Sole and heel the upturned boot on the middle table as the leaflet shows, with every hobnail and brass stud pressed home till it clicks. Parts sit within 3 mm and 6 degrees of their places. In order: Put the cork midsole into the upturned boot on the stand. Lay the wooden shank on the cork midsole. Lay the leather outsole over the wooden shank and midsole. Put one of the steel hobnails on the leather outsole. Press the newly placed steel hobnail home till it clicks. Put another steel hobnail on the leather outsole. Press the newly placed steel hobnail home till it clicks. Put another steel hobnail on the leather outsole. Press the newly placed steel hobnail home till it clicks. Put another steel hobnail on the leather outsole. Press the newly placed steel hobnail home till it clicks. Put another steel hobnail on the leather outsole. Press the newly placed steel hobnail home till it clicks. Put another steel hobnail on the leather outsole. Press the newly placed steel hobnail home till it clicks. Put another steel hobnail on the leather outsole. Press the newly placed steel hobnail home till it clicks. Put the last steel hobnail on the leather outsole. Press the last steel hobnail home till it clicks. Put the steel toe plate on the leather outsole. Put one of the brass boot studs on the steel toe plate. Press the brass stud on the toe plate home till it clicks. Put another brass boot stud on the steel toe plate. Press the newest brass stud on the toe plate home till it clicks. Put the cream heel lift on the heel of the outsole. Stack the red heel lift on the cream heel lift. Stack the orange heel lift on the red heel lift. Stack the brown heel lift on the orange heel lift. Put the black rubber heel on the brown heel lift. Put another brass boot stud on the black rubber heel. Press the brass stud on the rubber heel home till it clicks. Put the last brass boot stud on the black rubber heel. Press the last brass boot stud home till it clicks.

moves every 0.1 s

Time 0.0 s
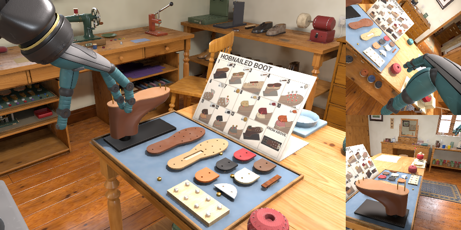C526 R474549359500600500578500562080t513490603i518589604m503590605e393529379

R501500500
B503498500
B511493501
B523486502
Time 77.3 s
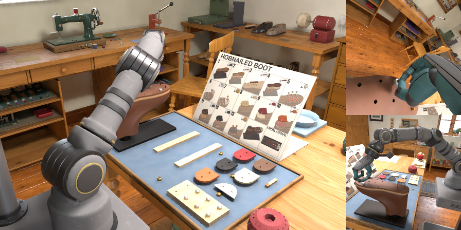C526 R481602537500600500491500600000t514533590i516543591m506537555e481556434

R515486445t500489501i498515501m500498505
R518491434t500489500i498514500m499500506
R519496428i499508500
R519500425
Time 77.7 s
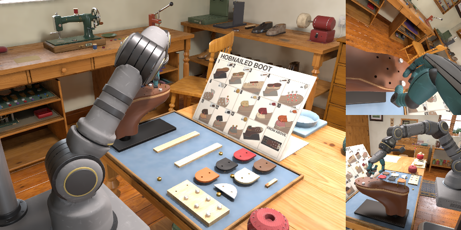C526 R486599518501600502491499600012t514522590i514557591m505537562e485545416

R519507425m500500501
R519513426
R519520427
R519525429498500501500e495493445
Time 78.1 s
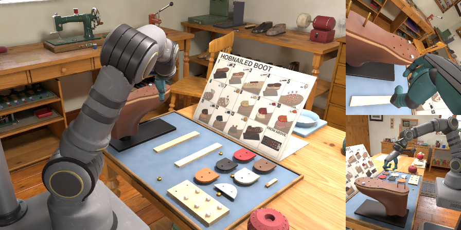C526 R492603496501600501491499600013t514521590i514558591m505537562e483537397

R519528430e499499446
R518530431e502505446
R518530431
R518530431
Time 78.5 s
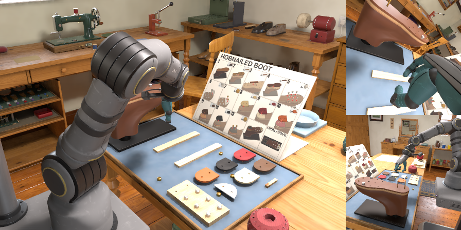C526 R498612475500600500492500600013t514521590i514558591m505536562e483538381

R518530431
R518530432
R518530432
R518531432
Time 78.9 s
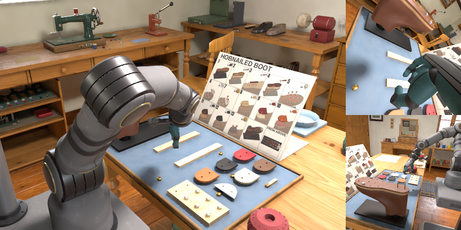C526 R503622455500600500492500600013t514521590i514558591m505536562e482543364

R518531432
R517531433
R516532437
R515534444
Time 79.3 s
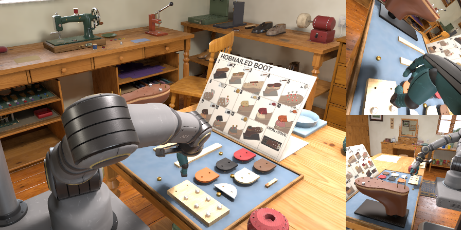C526 R508631435500600501491499600013t514521590i514558591m505536562e478551349

R511534459
R507532475
R503523488
hold
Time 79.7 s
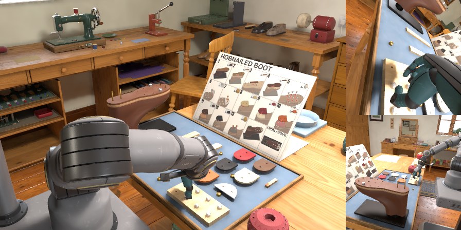C526 R511640426500600500491500600013t514521590i514558591m505536562e477556344

hold
hold
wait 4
R501501502
hold
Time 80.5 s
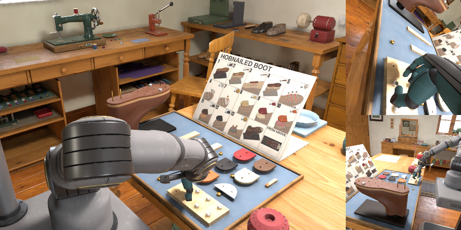C526 R511641426500600500491500600013t514521590i514558591m505536562e478556344

hold
hold
hold
R500506500
R500512500
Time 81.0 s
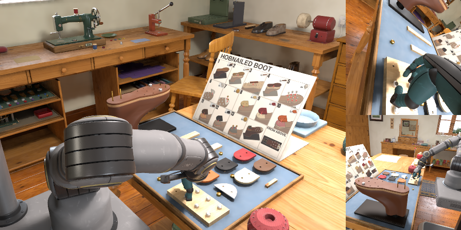C526 R511641426500600500491500600013t514521590i514558591m505536562e478556344

R500516500
R500516500
hold
R500506501
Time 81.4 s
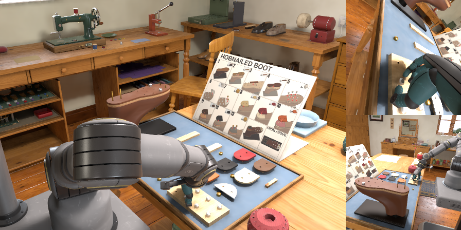C526 R511646426500600500491500600013t514521590i514558591m505536562e481557345

hold
Rt500502500i500498501
Rt500505500i500496501
R500502500500499500500
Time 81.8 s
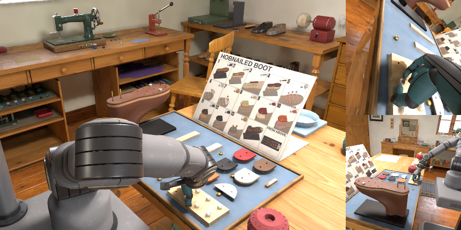C526 R511646427500600500491500600010t514524590i515555591m505536562e481557345

Ri500496501
Ri500496501
Ri500496501
Rt500502501i500496501
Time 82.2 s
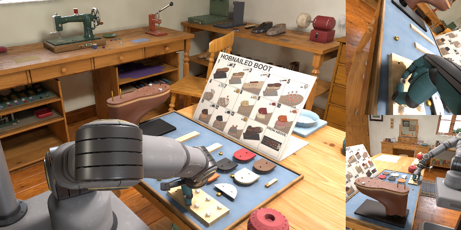C526 R511646427500600500491500600005t514526590i515551591m505536562e481558345

Rt500503501i500496501
Ri500496501
Rt500499500i500500501
Rt500501499i500499499m500500499
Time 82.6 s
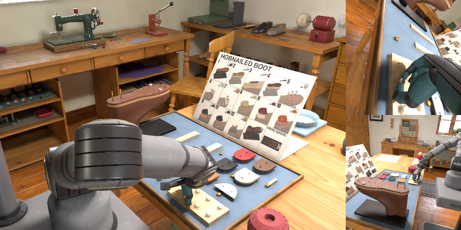C526 R511646427500600500491500600003t514527590i515549591m505536562e481557345

Rt500502498i500498498m500500497
Rt501503499i501497499
Rm500500497
Rm500500497
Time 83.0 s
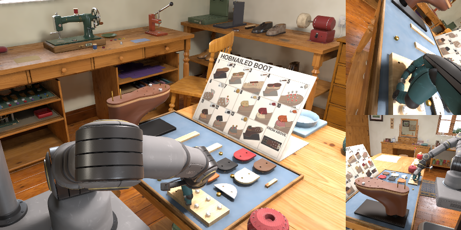C526 R511646427500600500491500600002t515527589i516549590m505536559e481558345

hold
hold
R500497500i500497500m500500498
R500492501
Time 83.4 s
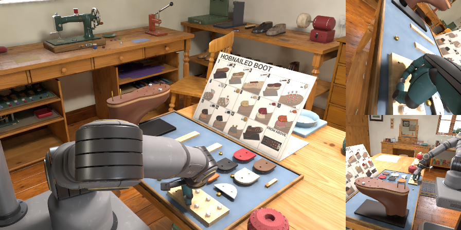C526 R511646426500600500491500600002t515527590i516548591m505537556e481558345

R500482502
R499472506t500504499i500496499m500501498
R496466519
R491464535500499500500
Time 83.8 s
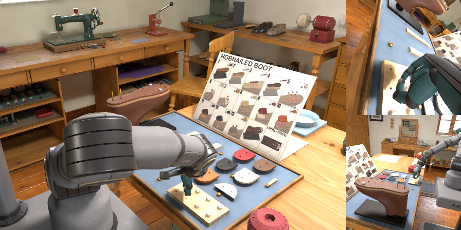C526 R510638429500600500491500600003t515527590i515548592m505537554e478555345

R487465550
R484466560500498500500
R482467565
R482467568501498500500
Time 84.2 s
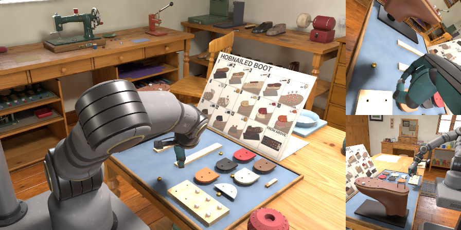C526 R505628446500600499489501599003t514527590i515548592m505538554e482548355

R481467568
R481466568501498500500
R481466568
R482466568501498500500
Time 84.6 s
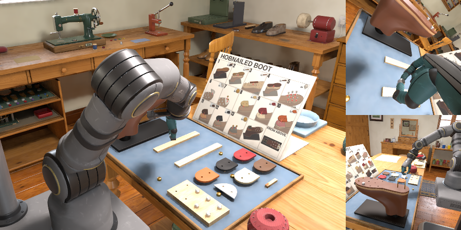C526 R500618467500600499487501599003t514527590i515548592m505538554e485542370

R482467568
R482467568501498500500
R482466568501498500500
R481467568
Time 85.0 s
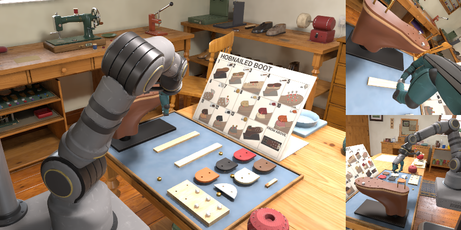C526 R494608487500600499485501599003t514527590i515548592m505538554e485539387

R481471569501498500500
R481476570
R481485571500498500500
R482494569
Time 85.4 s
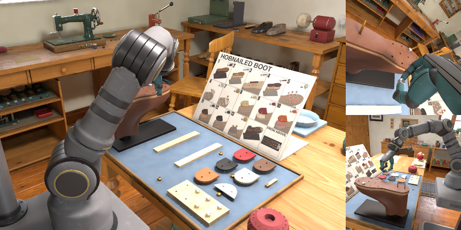C526 R488600508500600499483501599003t514527590i515548592m505538554e486541404

R484504557
R489511542501499499500
R494511524
hold
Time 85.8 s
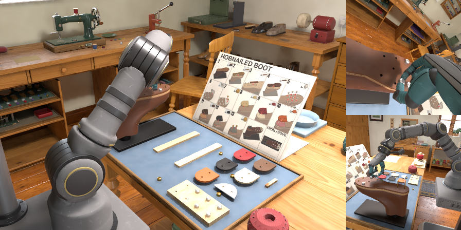C526 R484603522500600499482501598003t514527590i515548592m505538554e487547418

hold
Rt501504499i501496497
hold
hold
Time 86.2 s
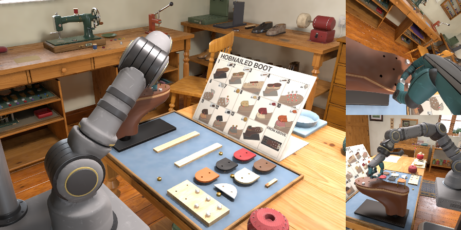C526 R484603522501600500482500598003t515527590i516548591m505538554e487548419

hold
hold
R501499499
R501499498
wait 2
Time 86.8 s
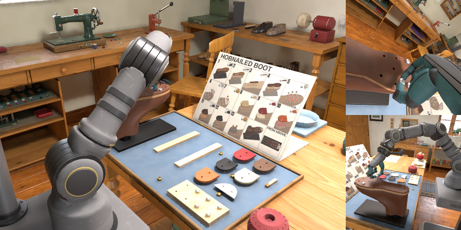C526 R484603522501600500482500598003t515527590i516548591m505538554e487547419

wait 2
R500502499
R499505499
R499507499
R500508499t500503499i500497499
